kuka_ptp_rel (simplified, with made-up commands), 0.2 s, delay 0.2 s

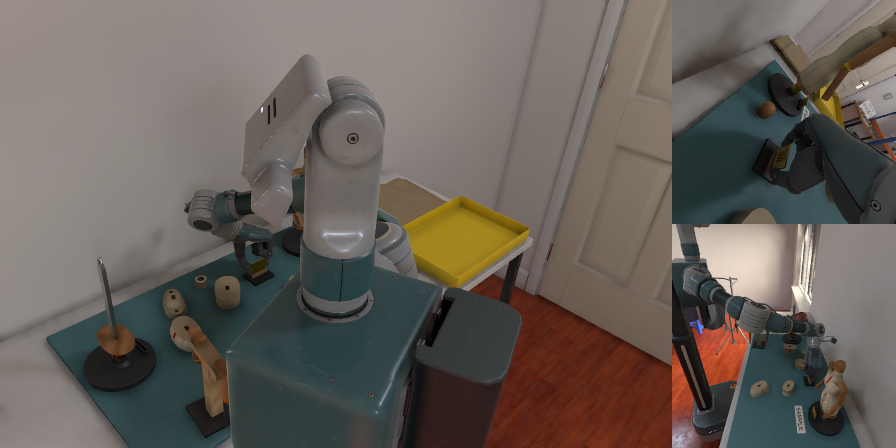R joints 69 59 -92 67 57 -98 119, 478 -527 47, -21 1 -98, -33 -94 6, 21, tips 15 22 124, 15 72 125, 6 45 63, -11 43 56, -22 42 51. Torso joints 726. Base. Camera -131 436 891, 33 -78 -54, -90 -42 5

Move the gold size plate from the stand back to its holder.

PTP_REL {A1 -0.04, A2 -0.05, A3 0.00, A4 0.02, A5 0.00, A6 -0.01, A7 0.07}
GRIP(6.0)
SET_thumb({thumb_x -1.3, thumb_y -0.2, thumb_z 0.1})
